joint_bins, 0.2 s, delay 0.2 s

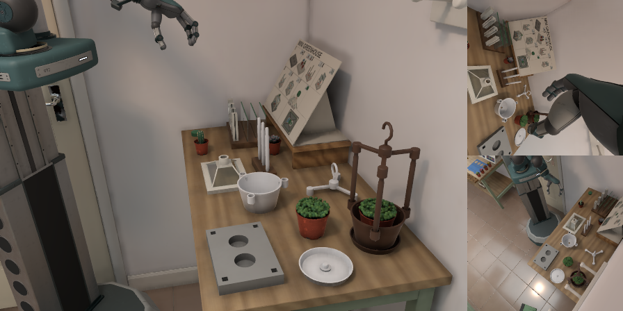R joints -22 -3 144 -6 -42, 443 146 459, 39 -27 -88, 58 82 0, 66, tips 15 6 124, 21 87 125, 4 88 125. Torso joints 916. Base. Camera 1016 -799 652, -37 82 -43, 92 39 -5

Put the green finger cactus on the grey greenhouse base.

121 163 122 97 124 176 128 128 128 128 128 128 128 128 128 128 128 128 128
